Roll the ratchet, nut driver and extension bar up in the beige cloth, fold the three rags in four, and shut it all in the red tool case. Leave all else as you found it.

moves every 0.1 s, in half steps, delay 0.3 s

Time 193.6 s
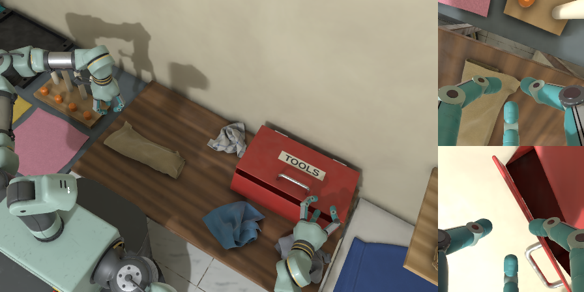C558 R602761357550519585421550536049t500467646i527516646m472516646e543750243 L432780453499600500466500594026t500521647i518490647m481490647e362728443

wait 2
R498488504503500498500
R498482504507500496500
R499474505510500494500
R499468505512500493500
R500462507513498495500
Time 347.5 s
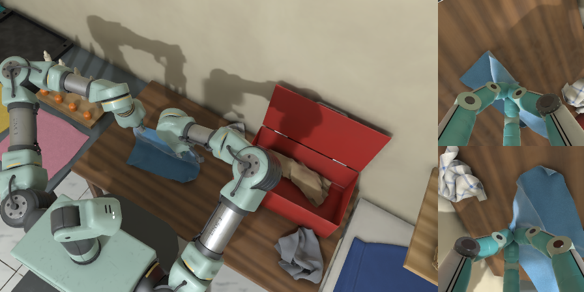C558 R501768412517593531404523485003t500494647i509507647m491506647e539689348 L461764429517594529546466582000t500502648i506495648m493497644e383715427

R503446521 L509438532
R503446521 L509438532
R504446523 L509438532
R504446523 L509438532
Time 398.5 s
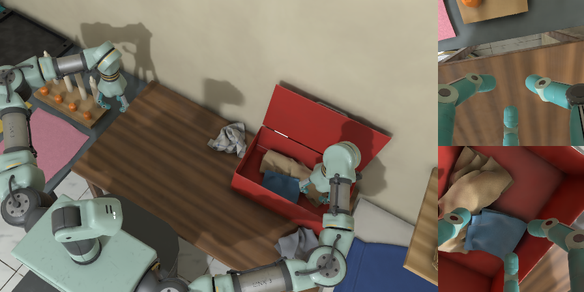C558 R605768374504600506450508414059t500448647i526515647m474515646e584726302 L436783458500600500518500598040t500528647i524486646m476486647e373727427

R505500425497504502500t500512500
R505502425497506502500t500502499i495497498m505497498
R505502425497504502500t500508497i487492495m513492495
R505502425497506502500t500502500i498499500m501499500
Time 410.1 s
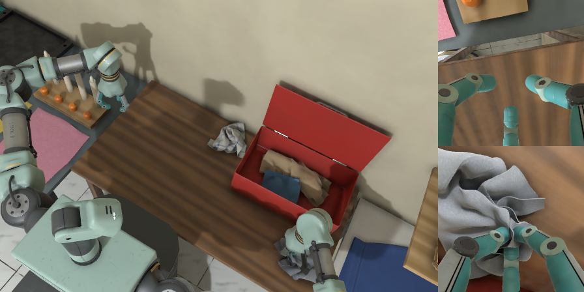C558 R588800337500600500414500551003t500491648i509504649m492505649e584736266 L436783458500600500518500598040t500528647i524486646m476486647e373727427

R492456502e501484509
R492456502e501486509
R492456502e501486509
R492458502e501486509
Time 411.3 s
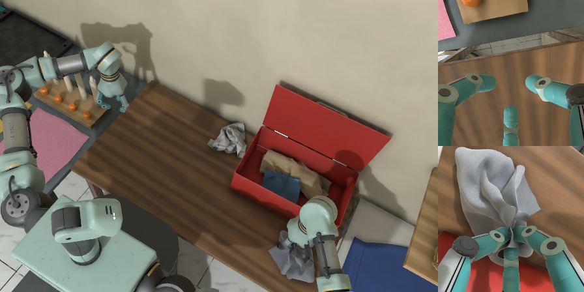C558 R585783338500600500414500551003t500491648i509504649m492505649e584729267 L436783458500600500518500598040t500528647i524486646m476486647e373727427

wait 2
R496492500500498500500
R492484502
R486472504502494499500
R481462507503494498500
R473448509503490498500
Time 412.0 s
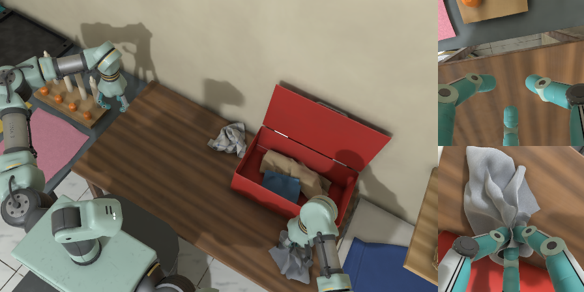C558 R585783338500600500414500550003t500491648i509504649m492505649e584729268 L436783458500600500518500598040t500528647i524486646m476486647e373727427

R469438511504488495500
R463428515505486497500
R458424520505484497500
R453426526505484497500
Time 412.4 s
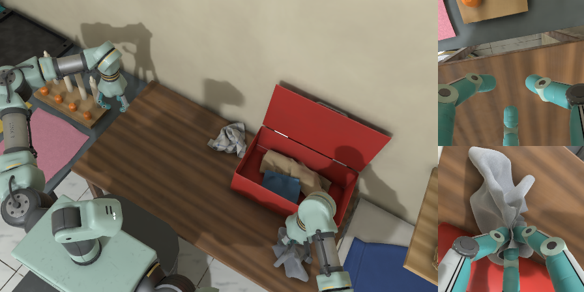C558 R582776340501600502411500546003t500491648i509504649m492505649e584726269 L436783458500600500518500598040t500528647i524486646m476486647e373727427

R447434529502484496500
R441446535502484496500
R437456539502484496500
R433468547503484498500
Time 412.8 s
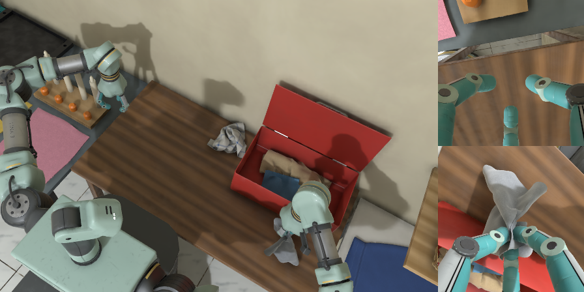C558 R575764343503600505407501538003t500491648i509505649m492505648e583719273 L436783458500600500518500598040t500528647i524486646m476486647e373727427

R428478552503484498500
R426484556503484498500
R424486557502484496500
R424488557502484496500i464479469
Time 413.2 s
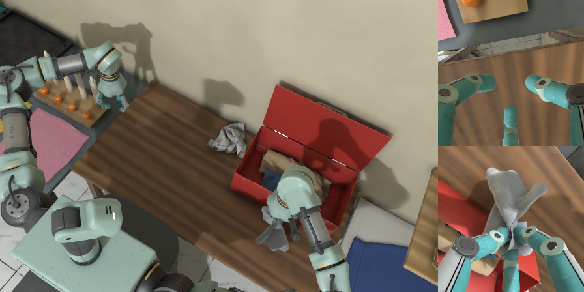C558 R564757351504600507404502529003t500491648i508505649m492505648e582712282 L436783458500600500518500598040t500528647i524486646m476486647e373727427

R424488557502484496500
R425488558503484498500
R425486558503484498500
R427488557502484499500
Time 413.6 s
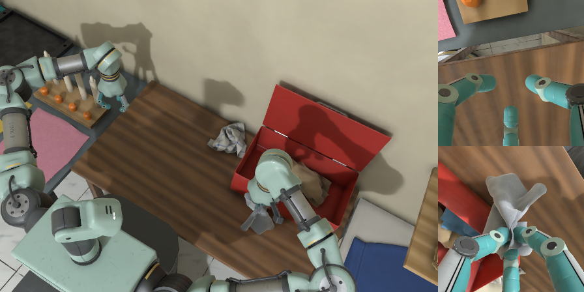C558 R552755361506599508402504520003t500491648i508505649m492505648e579705295 L436783459500600500518500598040t500528647i524486646m476486647e373727427

R424488557502484499500
R424490557502484499500
R425492558503484498500
R427494557502486496500
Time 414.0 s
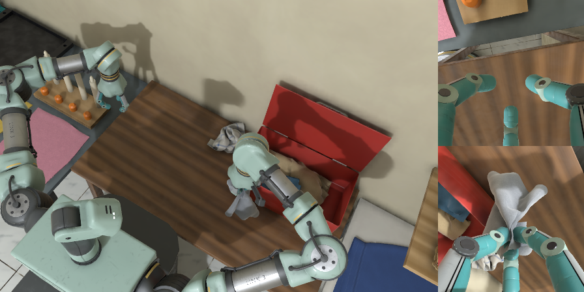C558 R539753371507599510401506510003t500491648i508505649m492505648e574700309 L436783459500600500518500598040t500528647i524486646m476486647e373727427

R428496559501486497500
R428498559501486497500
R429500561502486499500
R432502561502486499500
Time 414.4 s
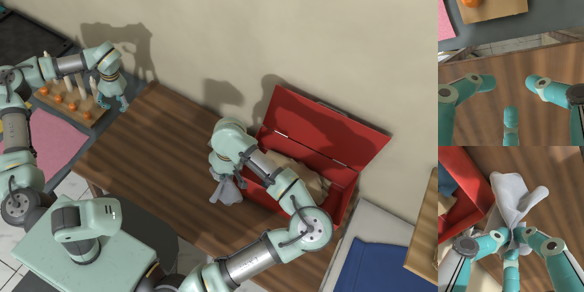C558 R526752382507599511400507501003t500491648i508505649m492505648e566697323 L436783459500600500518500598040t500528647i524486646m476486647e373727427

R433504560500486500500
R436504557500486500500
R440504552500488500500
R449502544502490499500
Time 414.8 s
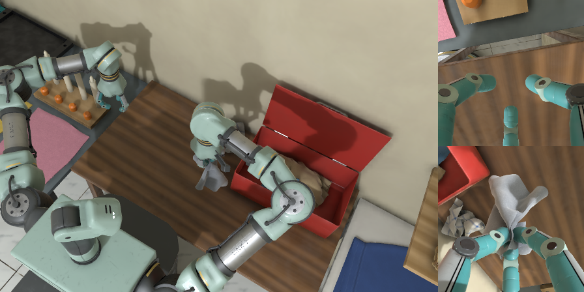C558 R514753393507599512401508493003t500491648i508505649m492505648e557696337 L436783459500600500518500598040t500528647i524486646m476486647e373727427

R460502535502492499500
R472500524502494499500
R483500515
R491498505
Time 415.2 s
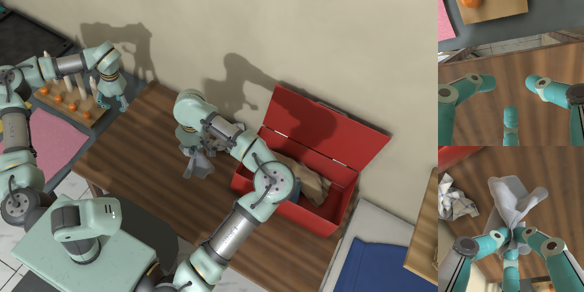C558 R503754402507599512401509486003t500491648i508505649m492505648e549697346 L436783459500600499518501598040t500528647i524486646m476486647e373727427

hold
R499496498
hold
hold
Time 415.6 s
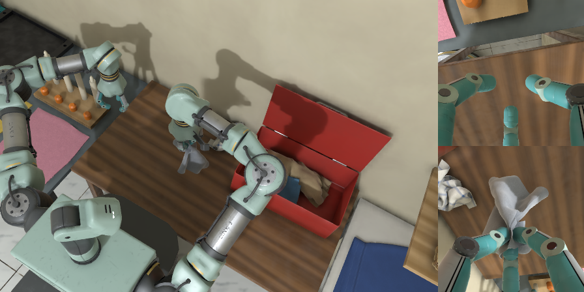C558 R500754405507599512402509484003t500491648i508505649m492505648e546697349 L436783459500600499518501598040t500528647i524486646m476486647e373727427

hold
hold
R502498496
R504498495
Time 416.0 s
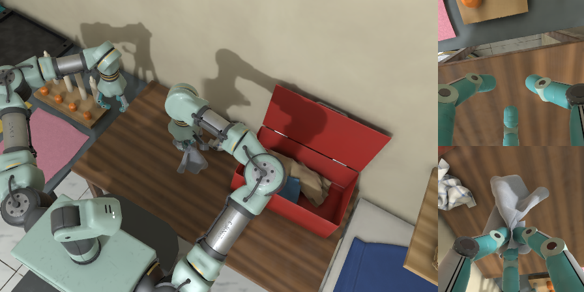C558 R500754405507599512402509484003t500491648i508505649m492505648e546697349 L436783459500600499518500598040t500528647i524486646m476486647e373727427

hold
hold
hold
hold
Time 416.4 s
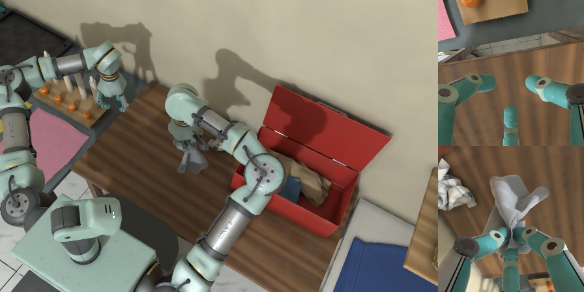C558 R500754405507599512402509484003t500491648i508505649m492505648e547697348 L436783459500600499518501598040t500528647i524486646m476486647e373727427

hold
R456558524497498502500
R411620550493498504500
R377674571490500506500
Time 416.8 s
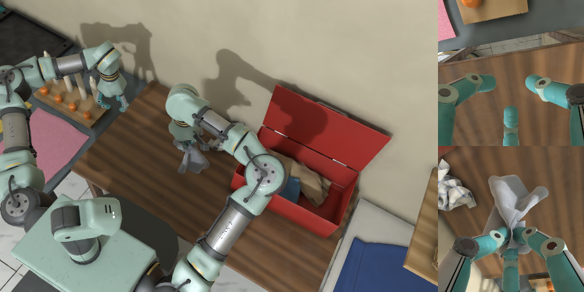C558 R500754405507599512402509484003t500491648i508505649m492505648e547697348 L436783459500600499518501598040t500528647i524486646m476486647e373727427

R374680574491500505500
R394662560491500505500
R421636542492500507500
R455584522
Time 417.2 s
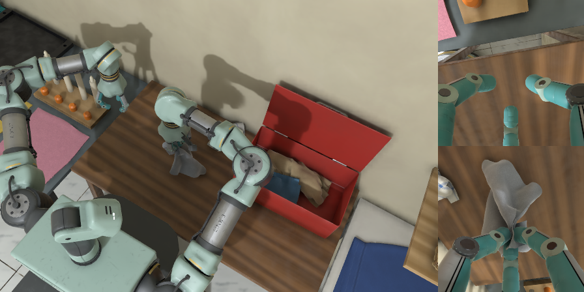C558 R486774414505600508402506483003t500491648i508505649m492505648e534713365 L436783459500600499518501598040t500528647i524486646m476486647e373727427

R481540507499500503500
R496508500
hold
hold
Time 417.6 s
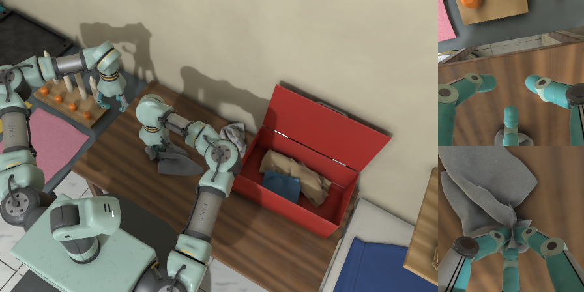C558 R473796421502600503401502483003t500491648i508505649m492505648e524727373 L436783459500600499518500598040t500528647i524486646m476486647e373727427

hold
hold
hold
hold
hold
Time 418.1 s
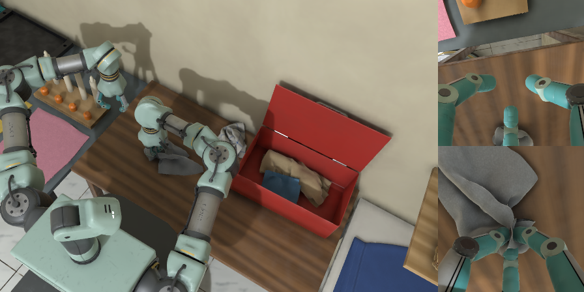C558 R473797421502600503401503483003t500491648i508505649m492505648e524728373 L436783459500600499518501598040t500528647i524486646m476486647e373727427

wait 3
Rt500526482i466480471m532482473
Rt500512490i481489484m517490485
Rt500492497i504502495m496503496
Rt500483499i516509498m485510499
Rt500480500i518511499m483511500
Rt500487501i515509501
Rt500496500i506503500m494503500
Ri501500501
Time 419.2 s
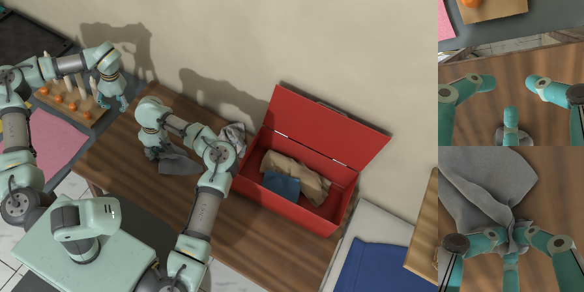C558 R473797421502600503401503483022t500479646i515509646m484509646e524728373 L436783459500600499518501598040t500528647i524486646m476486647e373727427

hold
R501496497m501500500
hold
hold
R501496497
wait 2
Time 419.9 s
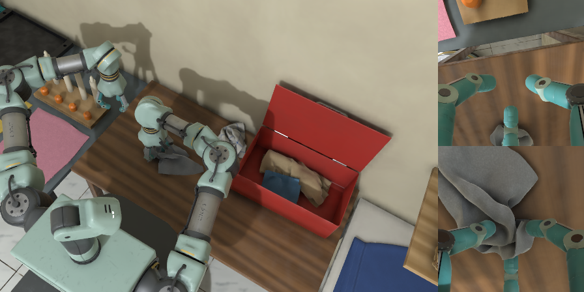C558 R473796421502600503401503483040t500471646i524514647m476514646e524727373 L436783459500600499518501598040t500528647i524486646m476486647e373727427

R501496497
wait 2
R502490496
R504482495500498500500
R506470494500494500500
R508458490500492500500
R513448487500490500500
R520444486500488500500
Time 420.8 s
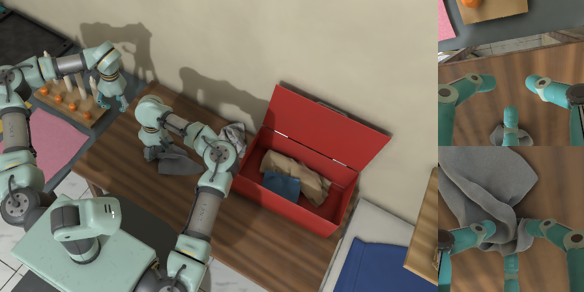C558 R473794421502600503402503482040t500471646i524514647m476514646e524726373 L436783459500600499518501598040t500528647i524486646m476486647e373727427

R528450484500488500500
R538458482498488501500
R550470478498488501500
R556480476498488501500
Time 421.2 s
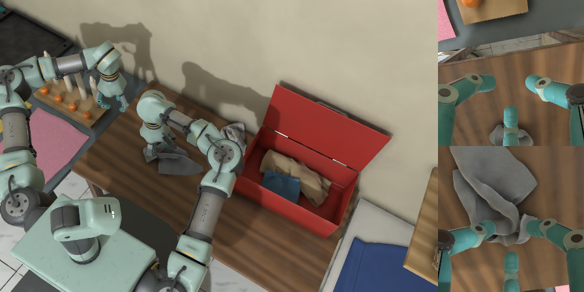C558 R476786420502600503403503476040t500472646i524514647m476514646e527721370 L436783459500600499518501598040t500528647i524486646m476486647e373727427

R561486473498486501500
R563488472498486501500
R563488472498486501500
R563490472497488499500
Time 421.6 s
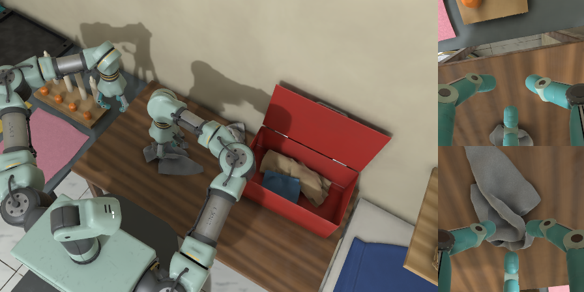C558 R485782416501600503405502468040t500472646i524514647m476514646e536719366 L436783459500600499518501598040t500528647i524486646m476486647e373727427

R564490474497488499500
R563490472498488501500
R565488473498488501500
R563488472498486501500
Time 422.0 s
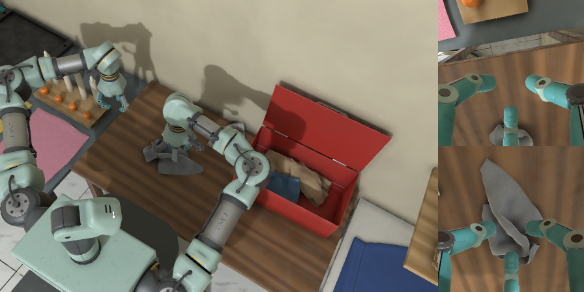C558 R496780412501600501408501461040t500472646i524514647m476514646e545719361 L436783459500600499518501598040t500528647i524486646m476486647e373727427

R557490475498488501500
R550492478500490500500
R538492482499492498500
R527494486
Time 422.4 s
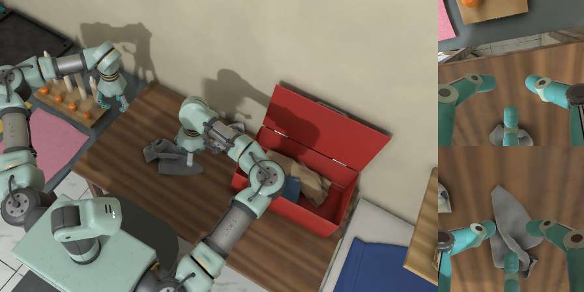C558 R507779408500600501411500454040t500472646i524514647m476514646e554720354 L436783459500600499518501598040t500528647i524486646m476486647e373727427

hold
hold
hold
R501508497500494500500t500503500i498499500m501499501
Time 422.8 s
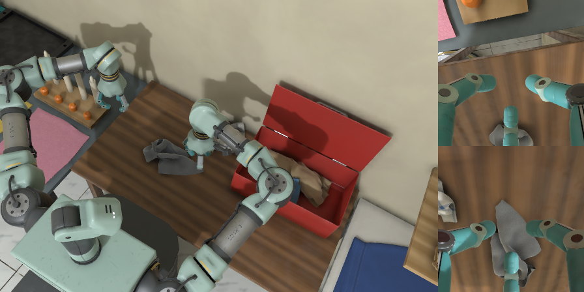C558 R512778405500600500413500451040t500472646i524514647m476514646e557720351 L436783459500600499518501598040t500528647i524486646m476486647e373727427

R498522497501488502500t500504499i494497498m504497499
R497540495501480502500t500502500i498499500m501499500
R494554494500474500500t500504499i494497498m505497498
R493562492500470500500t500499501i502501501m499500501
R491566493500470500500
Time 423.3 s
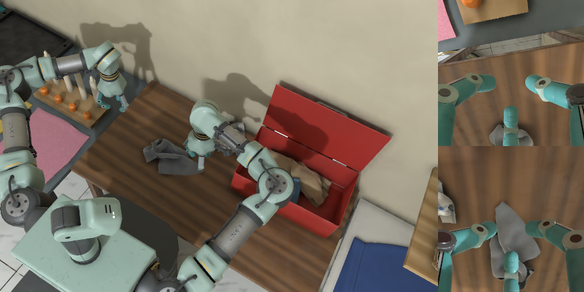C558 R512781405500600500415500447034t500474646i521512646m478513646e558723352 L436783459500600499518501598040t500528647i524486646m476486647e373727427

R491564493500472500500i503502501m498501501
R494562494500474500500
R494552494502480499500
R497544495
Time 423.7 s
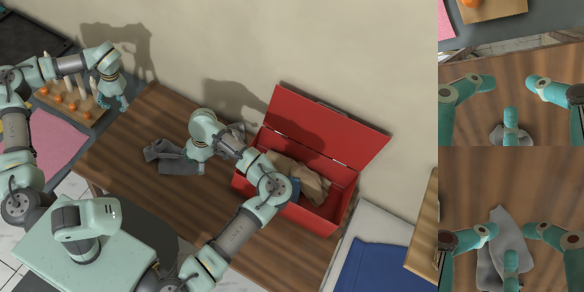C558 R511791405500600500425500433035t500474647i522512647m478512647e558733353 L436783459500600499518501598040t500528647i524486646m476486647e373727427

R500536496
R501532497
R501526497
R501520497
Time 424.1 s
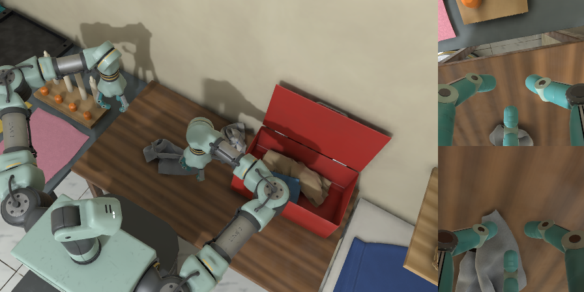C558 R510801404500600500433500426036t500474647i522513647m478513647e559741353 L436783459500600499518501598040t500528647i524486646m476486647e373727427

hold
hold
hold
hold
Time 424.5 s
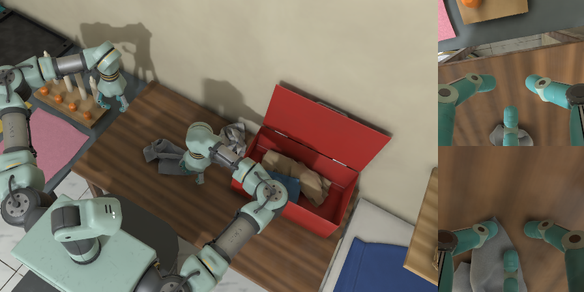C558 R510805404500600500433501426036t500474647i522513647m478513646e559744353 L436783459500600499518501598040t500528647i524486646m476486647e373727427

R501502497t500505500i496497500m504498500
hold
Rt500505500i495497500
R501502497t500505500i495498500m503498500
Rt500505500i495498500m503498501
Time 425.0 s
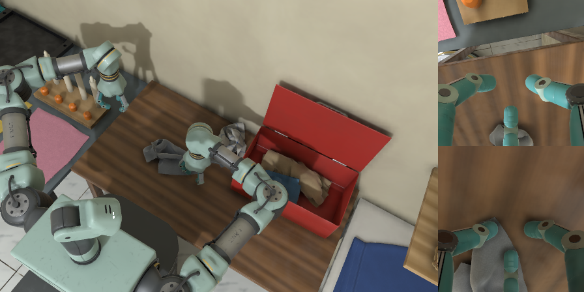C558 R510805404500600501433501426032t500476647i521512647m479512646e559744353 L436783459500600499518500598040t500528647i524486646m476486647e373727427

Rt500505500i495497500m503498501
Rt500505500i495497500m504498500
Rt500505500i495497500m504498500
Rt500505500i495497500m504498500
